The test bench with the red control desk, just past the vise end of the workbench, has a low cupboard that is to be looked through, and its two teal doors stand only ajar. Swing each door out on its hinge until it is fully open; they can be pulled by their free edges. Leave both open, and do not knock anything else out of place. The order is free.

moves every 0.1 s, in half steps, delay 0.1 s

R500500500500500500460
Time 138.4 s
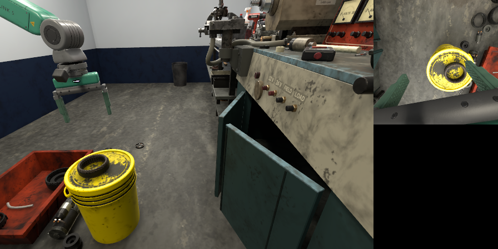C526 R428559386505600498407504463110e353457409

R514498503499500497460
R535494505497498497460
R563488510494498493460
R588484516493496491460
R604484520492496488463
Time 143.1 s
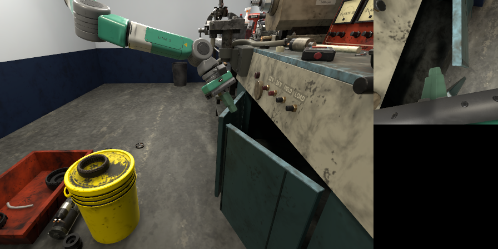C526 R549565404552581472423531444000e437491417

R541536463499502497500
R533548472
R520558482498502499500
R505556493
R492546499
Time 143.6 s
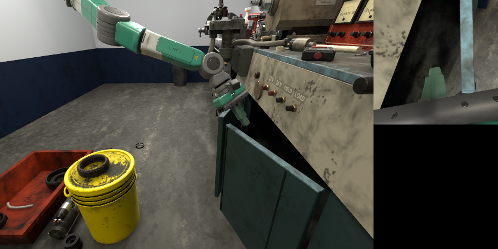C526 R557577397552580471422531445000e448496428

R475528492500502500500
R459512484500506500500
R439502475500508500500
R421502472502510501500e424502448
R397508461501514503500e411504447
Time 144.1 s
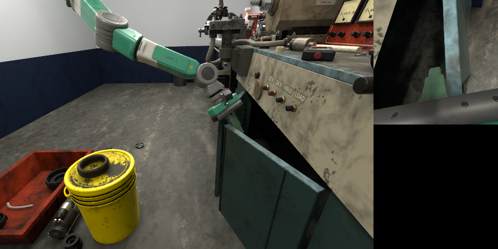C526 R547581394551580469420531449000e436499421

R387512448501518503500
R380518433501522503500
R375524415502524501500
R378526397502526501500
R383528382500528500500
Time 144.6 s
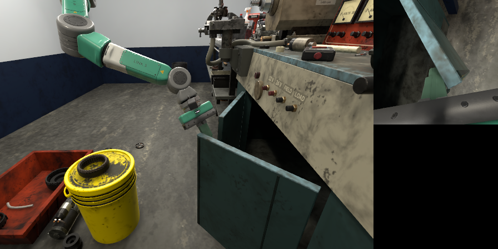C526 R519585377544581462412531464000e413502412

R400528367498528499500
R417526357495526496500
R434524353488524491500
R444520348481522488500
R456474340471520482500
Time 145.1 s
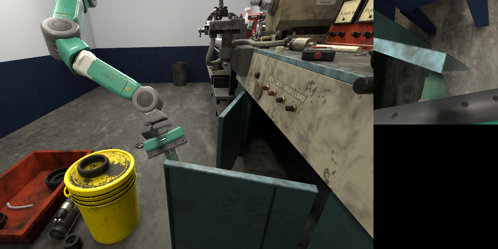C526 R498592342538577449408534483000e413504414

R468408332461518478500
R480354335461516478500
R490328352464512481500
R499346394477508488500
R502402453500504500500
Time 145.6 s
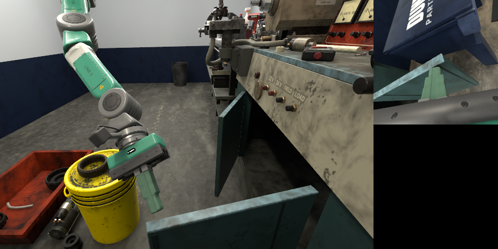C526 R491564304541553426412545484000e423495412

R505452509522500511500
R511476554534496518500e448446462
R517482587539492522500
R526488614539488522500
R535494628532484517500
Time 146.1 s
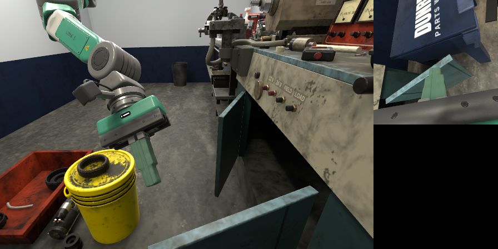C526 R493553312534572439407536490000e412483404

R541498633519484512500e458476487
R542504631509484506500
R544508627504482501500
R547512631504482501500
R549514630504480501500
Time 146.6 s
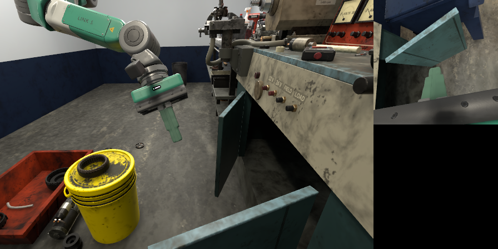C526 R502554344536580452407531481000e404481401

R553512627502480501500e506506502
R553512625502480501500e516506504
R555514626502478501500e524508505
R556516624502478501500e531512508
R559516623502476501500
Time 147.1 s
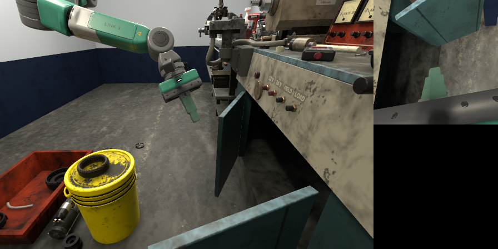C526 R513556372542581459410530468000e406483402

R559516621502476501500
R565516619502476501500
R565516617500476500500
R566514609500478500500
R563512596500480500500
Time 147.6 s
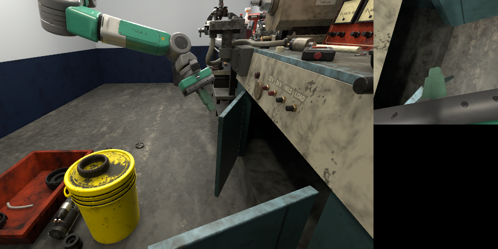C526 R528560402549582469418530450000e418486406

R557508577501482498500
R545506555501486498500
R528504533
R514502514
R503500503500498500500
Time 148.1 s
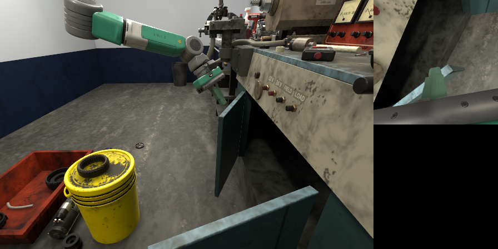C526 R540563420553582476426530440000e430489412

R500500500
hold
R503500499
R516504493
R532510485
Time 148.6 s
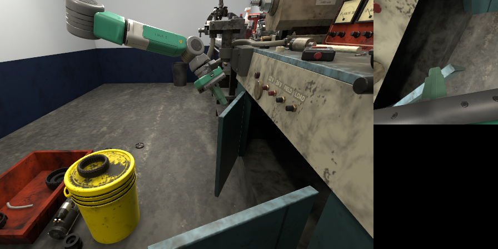C526 R541563420553582476426530439000e430489412

R550524477499500497500
R555536475
R548552476
R537560483
R518560492
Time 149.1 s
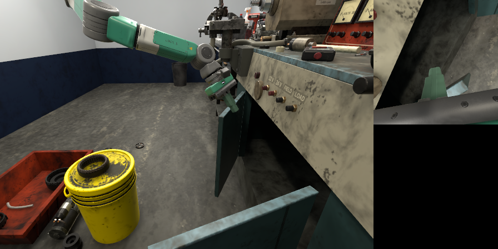C526 R553572415554581476427531439000e442493421

R500556500
R486538509e498514506
R476522516e483508493
R464506520
R445504523
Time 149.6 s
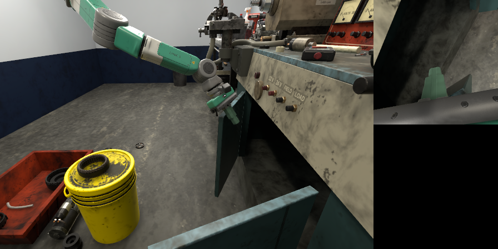C526 R552581416554581476427531439000e442497423

R426502533501500503500
R411502544
R401502559502498505500
R394504572502496505500
R394504582502492505500
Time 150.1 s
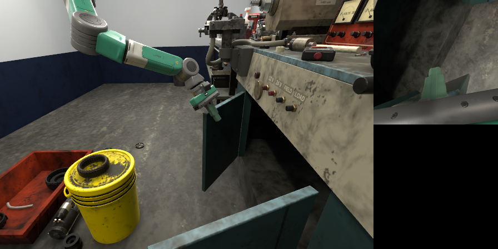C526 R531581427552582477427530439000e422501414

R400502589503490503500
R407502598503488503500
R414502606502484505500
R424502614500480504500
R433502620500478504500
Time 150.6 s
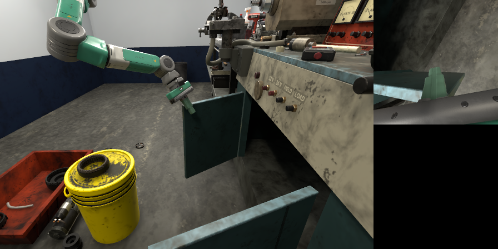C526 R507581450552584484433529432000e409504412

R441502625501474503500
R451502627501470503500
R463500630501466503500e533520520
R472500633501462503500e545522527
R484500638499460502500e558522534
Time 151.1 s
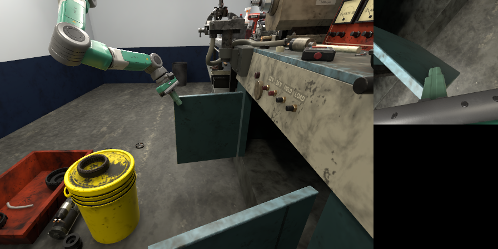C526 R494581478553585495448528419000e412508415

R493500635500462500500e567522542
R506500636500462500500e574524551
R515500635503464499500
R521500625503468499500
R525500609501474498500
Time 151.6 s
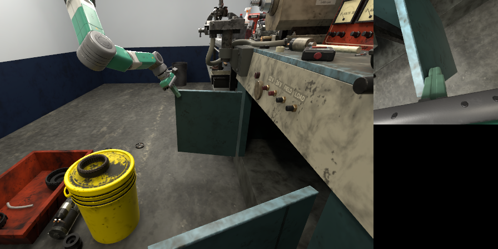C526 R493582516551585514480528406000e433515430

R525498583501480498500
R521498560501486498500e534510539
R513500533
hold
hold
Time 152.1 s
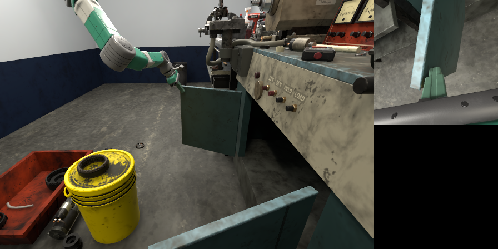C526 R498582532550584521493528404000e441517439

R501500498
hold
R501500503
R502500505500498500500
R505500509
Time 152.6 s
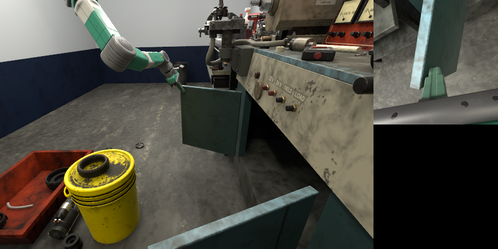C526 R498582532550584521493528404000e441517440

R506500511500498500500
R506500513502498501500
R506498513
R506498513500496500500
R506500513
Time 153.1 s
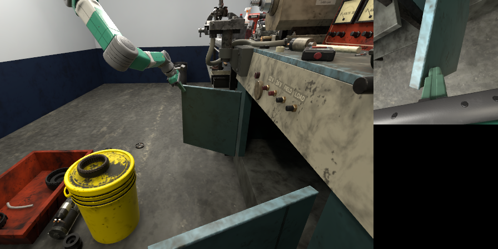C526 R499581535549584522495528404000e443517442

R500500500500500500500
hold
hold
hold
hold
hold
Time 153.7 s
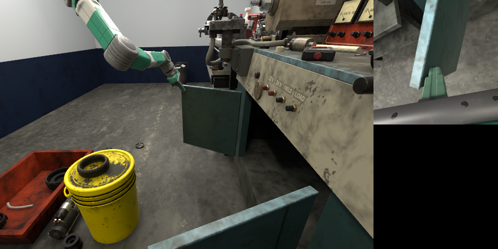C526 R499581535549584522495528404000e443517441

R493494486501502498500
R484486470500504500500
R473472448500508500500
R470460434499512502540
R471444428499514502540
R473434429499514502540e464468445
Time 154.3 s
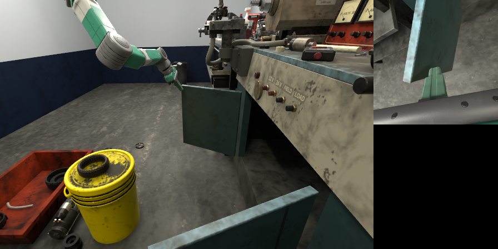C526 R495576526550584520490528405001e438514433

R480426438499514502540e467468452
R487428447499512502540e476470462
R495440464499508502540
R499458476500506500528
R498476488
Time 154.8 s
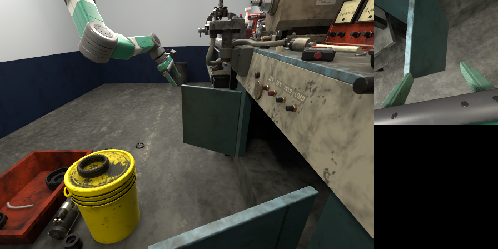C526 R491558511551585514479528406109e431505421

R500492496
hold
hold
hold
hold
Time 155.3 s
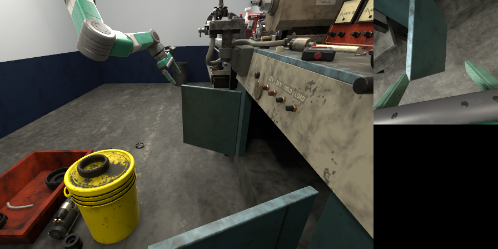C526 R490557510551585514478528406109e431504421

hold
hold
hold
hold
hold
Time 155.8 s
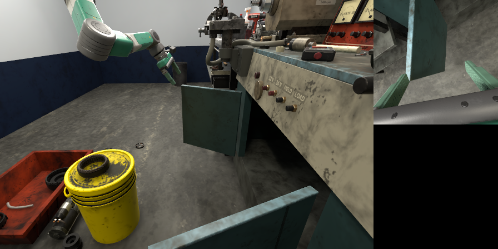C526 R490557510551585514478528406109e431504421

hold
hold
hold
hold
hold
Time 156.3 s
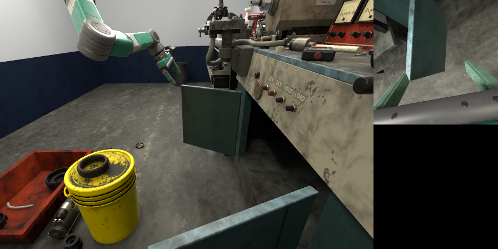C526 R490557510551585514478528406109e431504421

done
